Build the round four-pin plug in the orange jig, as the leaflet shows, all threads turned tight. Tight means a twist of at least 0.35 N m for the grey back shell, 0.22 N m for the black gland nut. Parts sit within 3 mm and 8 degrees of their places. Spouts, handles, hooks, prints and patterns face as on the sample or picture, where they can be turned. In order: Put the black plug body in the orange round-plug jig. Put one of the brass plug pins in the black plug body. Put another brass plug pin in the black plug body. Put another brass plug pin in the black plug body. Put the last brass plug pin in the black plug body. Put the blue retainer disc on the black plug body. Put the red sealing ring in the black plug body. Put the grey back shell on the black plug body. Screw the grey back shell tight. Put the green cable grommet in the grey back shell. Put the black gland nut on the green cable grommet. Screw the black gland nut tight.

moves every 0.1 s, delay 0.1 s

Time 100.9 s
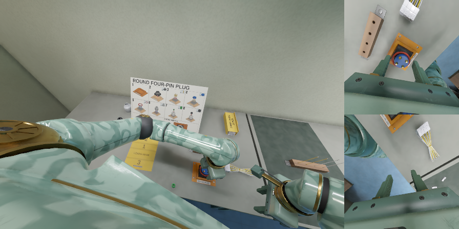C550 R576624256500600500556500583050e602598195 L540641285500600500510500401059e472591311 E528550

L498505500
L498506500
L499505500
hold
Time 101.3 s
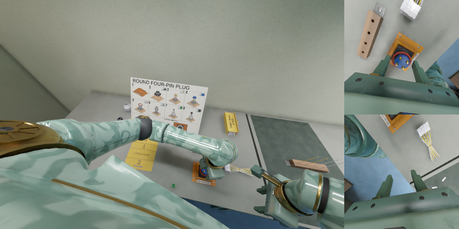C550 R576624256500600500556500583050e602598195 L539643285500600500510500401059e472592310 E528550

hold
L499500499500500500488
hold
L500500500
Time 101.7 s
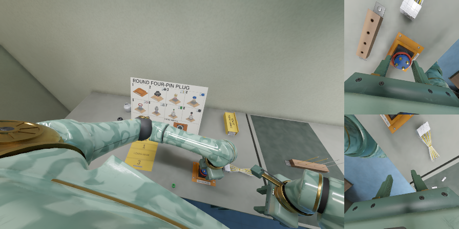C550 R576624256500600500556500583050e602598195 L539643285500600500510500401051e471592310 E528550

hold
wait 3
L500499499
hold
L500499499
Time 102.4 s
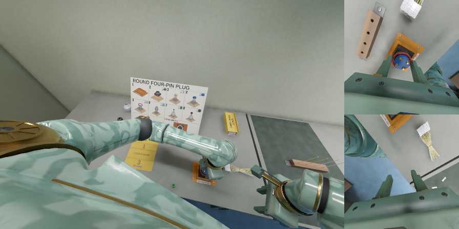C550 R576624256500600500556500583050e602598195 L539643285500600500510500401051e471592310 E528550

hold
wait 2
L501499499
L502501499
L501504500
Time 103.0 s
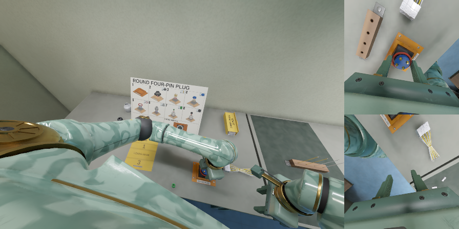C550 R576624256500600500556500583050e602598194 L539643285500600500510500401051e472592310 E528550

L500505500
L500506500
L500506499
L500506499
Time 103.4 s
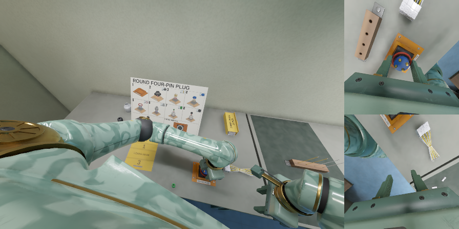C550 R576624256500600500556500583050e602598195 L540645285499600500510500401051e472593309 E528550

L500506499
L500506500
L500505500
hold
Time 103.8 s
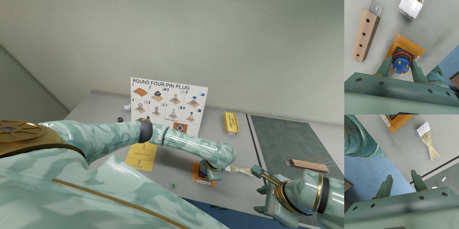C550 R576624256500600500556500583050e602598195 L540647285499600500510500401051e471594308 E528550

hold
L499501500
R500500500 L499500500500500499510
hold
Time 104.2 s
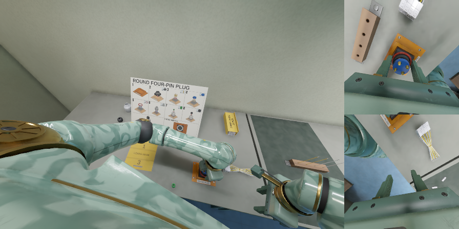C550 R576625256500600500556500583050e602598195 L540648285500600500510500401051e471594308 E528550

L500500499
hold
L500498500
L500489500
L499478500500500500507
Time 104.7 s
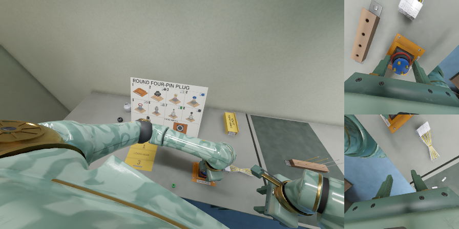C550 R576625256500600500556500583050e602598195 L540647285500600500510500401061e471594308 E528550

L497465502
L493457504500499500500
L481458510e490477524
L468465517500498501500e476478526
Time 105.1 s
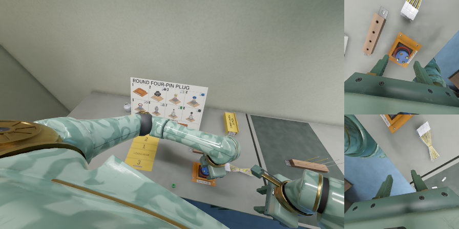C550 R576625256500600500556500583050e602598194 L538634286501600501511500401068e472587314 E528550

L458475522499497501500e463482525
L454484524e454486521
L452491525500498501500e448490514
L451495525500498501500e444492508
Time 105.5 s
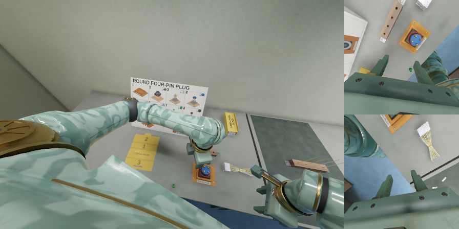C550 R576625256500600500556500583050e602598194 L523623294501600500514500401068e458580324 E528550

L450499525500498501500e441493503
L450501526500498501500e440493497
L451501527500498501500
L451502526500498500500
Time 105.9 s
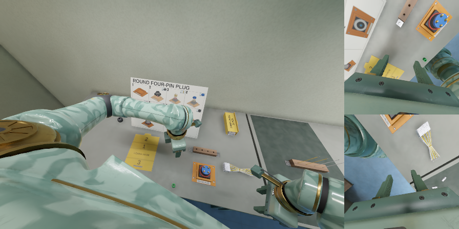C550 R576625256500600500556500583050e602598194 L502622305500600500517500401068e433577326 E528550

L451502527500498500500
L451501527500498501500
L453501528500498501500
L453501528501498500500
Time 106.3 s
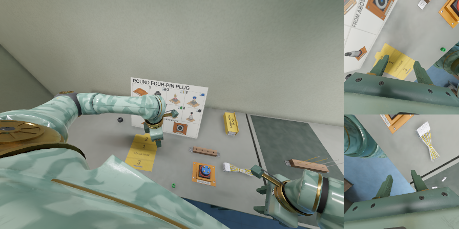C550 R576625256500600500556500583050e602598194 L481623316500600500519500402068e409570320 E528550

L453501529501498500500
L454501530500498501500
L455501531500497501500
L456501531500497500500
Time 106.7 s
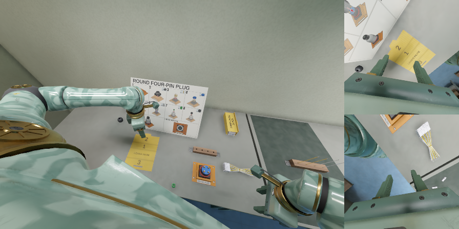C550 R576625256500600500556500583050e602598194 L462623329500600500522500403068e392557312 E528550

L456500532500498500500
L457500534500498500500
L458501535501498500500
L460501537501498500500
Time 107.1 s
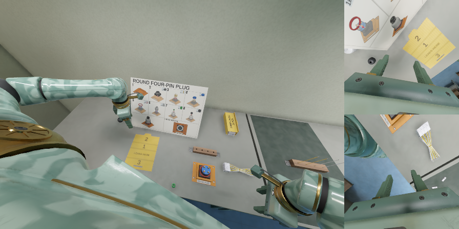C550 R576625256500600500556500583050e602598194 L443624343500600499526499403068e385547306 E528550

L462501539
L466501541500499500500
L471501545
L477501549501499501500
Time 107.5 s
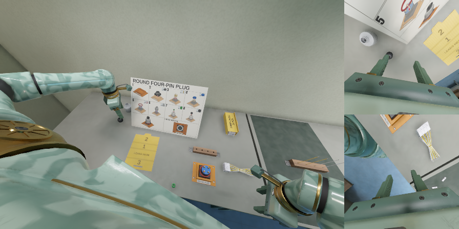C550 R576625256500600500556500583050e602598194 L427624360501600500528499404068e384545306 E528550

L488503552501498501500
L499506551
L506516542501499501500
L507526530501499501500
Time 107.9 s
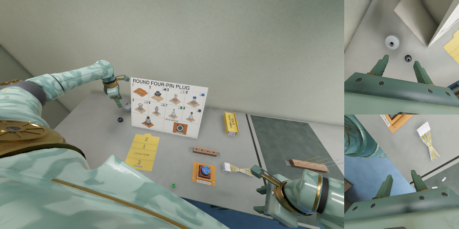C550 R576625256500600500556500583050e602598194 L420626381501600500530499405068e395557314 E528550

L505526516
L503519506501499501500
L502510501
hold
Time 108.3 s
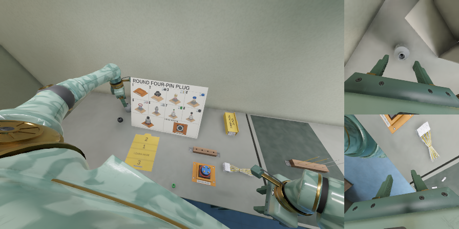C550 R576625256500600500556500583050e602598194 L422635389500600500532500405068e406564320 E528550

hold
hold
L501509500
L502519501
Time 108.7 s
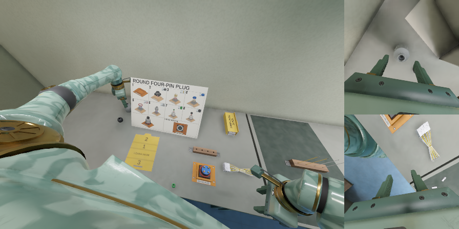C550 R576625256500600500556500583050e602598194 L422636389500600500532500405068e406565320 E528550

L502526501
L501526500
L500523500
L500518500
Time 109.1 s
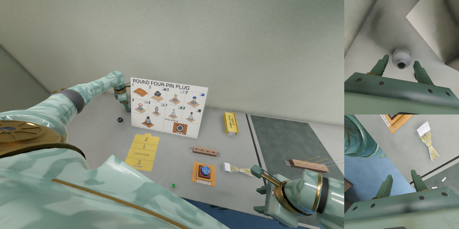C550 R576625256500600500556500583050e602598194 L423646390500600500532500405068e411569321 E528550

L500510500500500500500
hold
L500500500
L500500500500500500460
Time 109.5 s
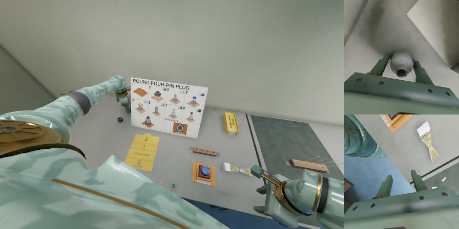C550 R576625256500600500556500583050e602598194 L423651390500600500532500405068e414572322 E528550

L500499500500500500460
L500499500500500500460
L500499499500500500490
L500498499500500500490
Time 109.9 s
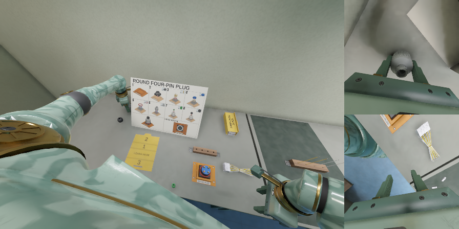C550 R576625256500600500556500583050e602598194 L423651390500600500532500405051e414572322 E528550

L500489498500499500490
L499480495500498500500
L496473482500495500500
L493472468500491499500
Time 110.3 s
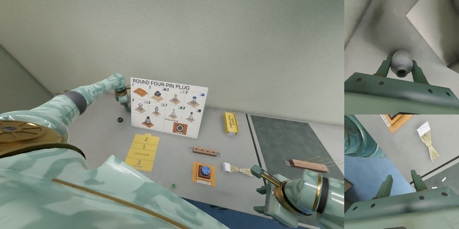C550 R576625256500600500556500583050e602598194 L423647389500600500533500406051e410570321 E528550

L490477455500490499500
L491485448499490499500
L499490446499490499500
L509493447499491499500
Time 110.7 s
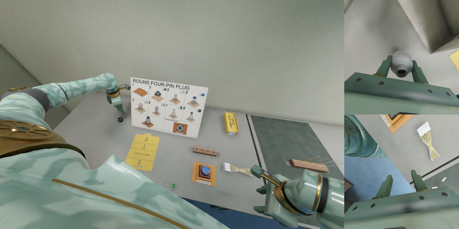C550 R576625256500600500556500583050e602598194 L419638372500600501545501411051e391558310 E528550

L521494450498493500500
L531494455498494500500
L538494460499491499500
L542494463500487499500
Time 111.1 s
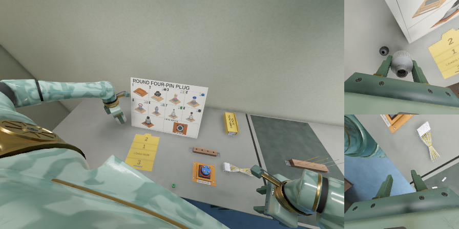C550 R576625256500600500556500583050e602598194 L429635349500600500556501417051e383546304 E528550

L544494466500485500500
L546494468499485500500
L547495470499486500500
L547495471500487500500
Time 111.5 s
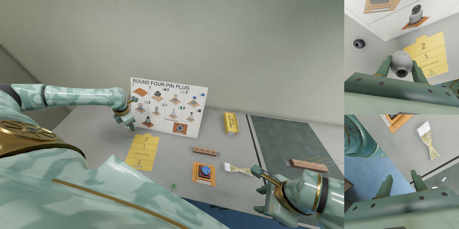C550 R576625256500600500556500583050e602598194 L445632337500600500571500429051e385551306 E528550

L548495472500488499500e523529515
L548494473500489499500e529531516
L549494474500489500500e535533517
L549495474500489500500
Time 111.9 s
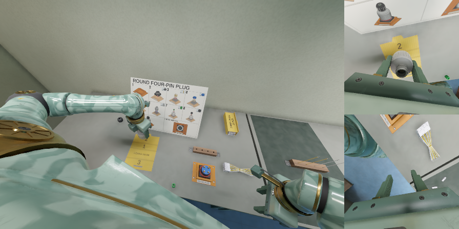C550 R576625256500600500556500583050e602598195 L466630325500600500582500443051e395564311 E528550

L549495474500489500500
L548496474499488500500
L549496474499488499500
L549496474500487499500
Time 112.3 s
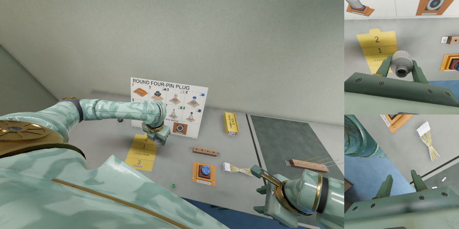C550 R576625256500600500556500583050e602598194 L486628314500600500590500457051e414577319 E528550

L548497473500486500500
L549497474500486500500e558510506
L549498474500485499500e558508501
L548499474500484499500e556506498
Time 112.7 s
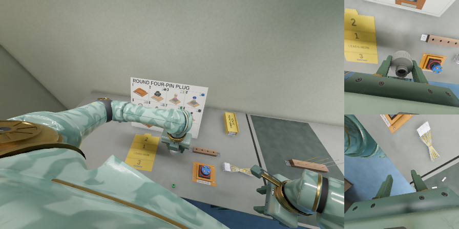C550 R576625256500600500556500583050e602598194 L507627303500600500597500475051e439582323 E528550

L548501474500486499500e555504493
L547504474499490499500e552505487
L544508476499493499500e545507483
L538511480500495499500e537509481
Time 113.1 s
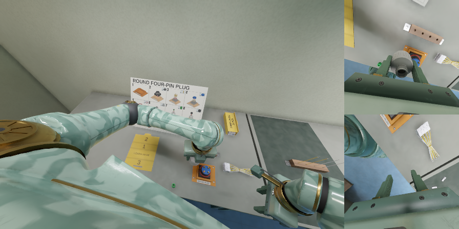C550 R576625256500600500556500583050e602598194 L528628292500600500600500494051e462584321 E528550

L525513486500496499500e522509483
L513513492500496499500e509509487
L504509498
hold
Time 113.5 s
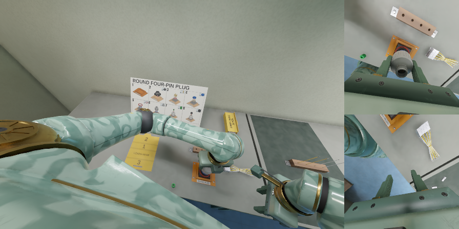C550 R576625256500600500556500583050e602598195 L539633285500600500600500501051e473587314 E528550

hold
hold
hold
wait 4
L499505500
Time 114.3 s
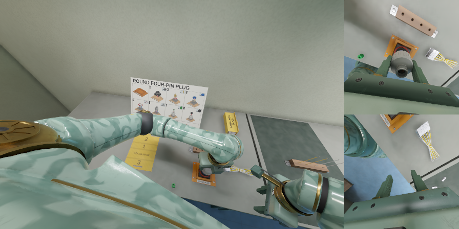C550 R576625256500600500556500583050e602598194 L540634285500600500600500501051e473588313 E528550

L499510499
L499514499
L500515499
L500514500
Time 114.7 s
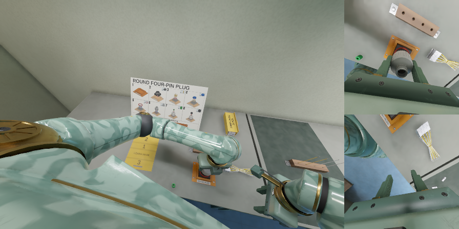C550 R576625256500600500556500583050e602598194 L539638285500600500600500501051e472590312 E528550

L500512499
L499507500
L500502500500500500500
hold
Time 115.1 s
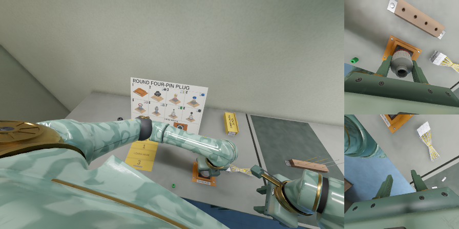C550 R576625256500600500556500583050e602598194 L540642285501600500600499501051e471592310 E528550

hold
hold
L499501500500517500507
L499501500500534500500e500501499
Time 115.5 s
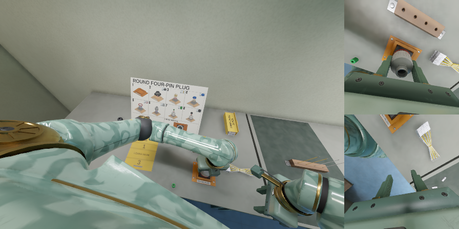C550 R576625256500600500556500583050e602598194 L540642285501600500600499499051e471592310 E528550

L499501500500547501500
L499501500500554501500
L499501500500557500500
L499501500500557500500e500500501
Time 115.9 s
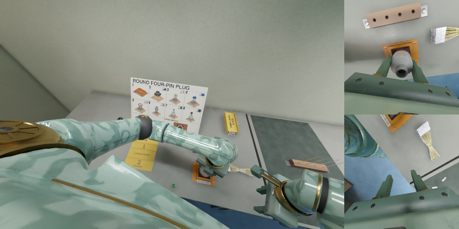C550 R576625256500600500556500583050e602598194 L540643285500600500576500434051e472591311 E528550

L499501500500557500500
L499501500500558500500
L499501500500558500500
L499501500500557500500e500499500
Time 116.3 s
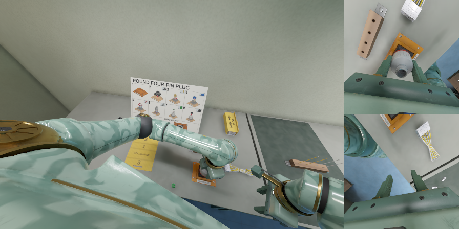C550 R576624256500600500556500583050e602598195 L539642285500600500492500400051e472590312 E528550

L499501501500557500500
L499501501500558500500
L499501501500558500500
L500501500500558500500e500500500
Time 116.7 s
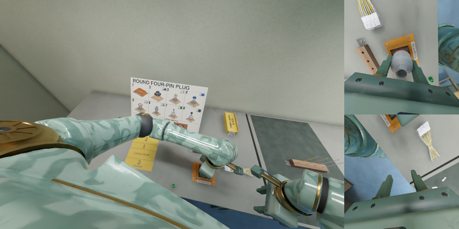C550 R576625256500600500556500583050e602598195 L540643286500600500427500431051e472590312 E528550

L500501500500557500500
L500501500500557500500
L500501500500557500500
L500501501500558500500
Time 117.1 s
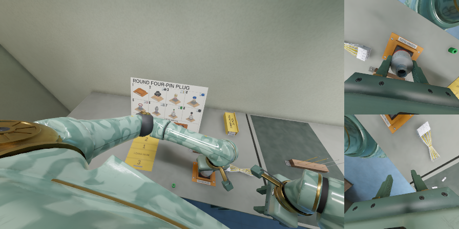C550 R576625256500600500556500583050e602598194 L540643285500600500400500507051e473589313 E528550

L500501501499558500500e499501500
L500501500499558500500
L500501500500557500500
L500501500500557500500
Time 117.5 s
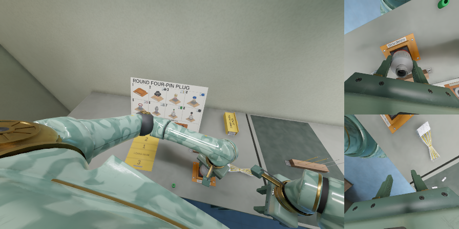C550 R576625256500600500556500583050e602598194 L540643285500600500448500585051e473588313 E528550

L500501500500558500500
L500501500499551500511e499501499
L500500500499518500500
L499500500500481500500
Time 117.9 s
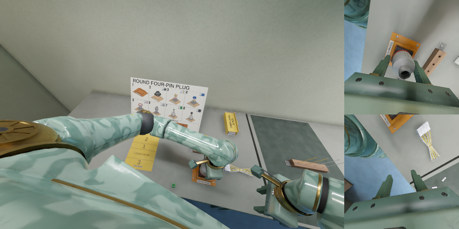C550 R576625256500600500556500583050e602598194 L540643285500600500508500600062e473588314 E528550

L499500500500457500500
L499500500500447500500
L499500500500443500500
L499500500500442500500e499504497
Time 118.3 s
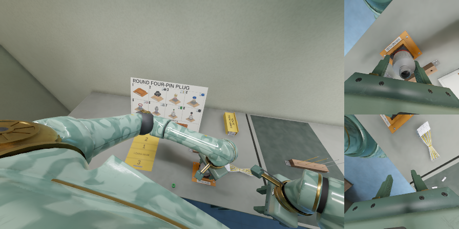C550 R576625256500600500556500583050e602598194 L540643285500600500448500585062e473588314 E528550

L499501500500443501500
L500500500500443500500
L500500500500443500500
L499500500500443500500e498503498
